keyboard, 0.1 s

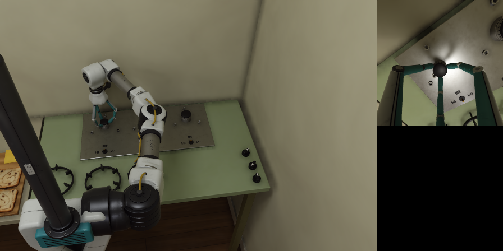R -375 1183 1097, 0 100 0, 59 0 -81, 38, tips 0 -26 197, 21 14 198, -20 13 198. Base. Camera 1227, 2 74 67, 100 -3 0

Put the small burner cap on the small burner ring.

> r6 s1 z10 thumb 0 -9 0 index 7 3 1 middle -8 4 1
